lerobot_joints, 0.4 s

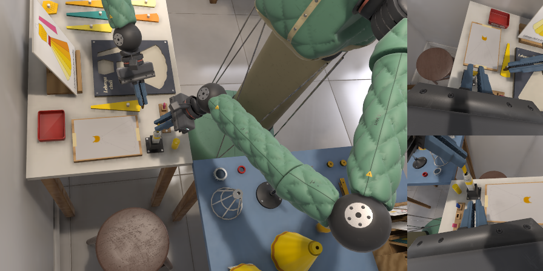R joints 89 50 -133 119 31 -4 -145, 602 -110 139, 20 74 -64, 97 -26 -1, 5. L joints 83 34 -120 126 18 -61 -89, 619 0 169, 57 -31 -76, -48 -88 0, 11. Torso joints 828. Camera 986 332 1171, -41 -20 -89, -76 61 22
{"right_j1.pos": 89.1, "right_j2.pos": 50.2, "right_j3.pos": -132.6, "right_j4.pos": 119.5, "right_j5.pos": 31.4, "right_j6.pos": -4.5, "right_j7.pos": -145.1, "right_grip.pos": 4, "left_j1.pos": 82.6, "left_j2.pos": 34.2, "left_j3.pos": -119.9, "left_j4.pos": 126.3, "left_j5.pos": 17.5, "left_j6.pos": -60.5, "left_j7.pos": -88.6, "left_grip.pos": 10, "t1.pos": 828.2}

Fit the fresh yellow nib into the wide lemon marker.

{"right_j1.pos": 89.1, "right_j2.pos": 50.2, "right_j3.pos": -132.6, "right_j4.pos": 119.5, "right_j5.pos": 31.4, "right_j6.pos": -4.5, "right_j7.pos": -145.1, "right_grip.pos": 0, "left_j1.pos": 82.2, "left_j2.pos": 34.2, "left_j3.pos": -120.0, "left_j4.pos": 126.0, "left_j5.pos": 17.0, "left_j6.pos": -60.5, "left_j7.pos": -88.5, "left_grip.pos": 0, "t1.pos": 828.2}
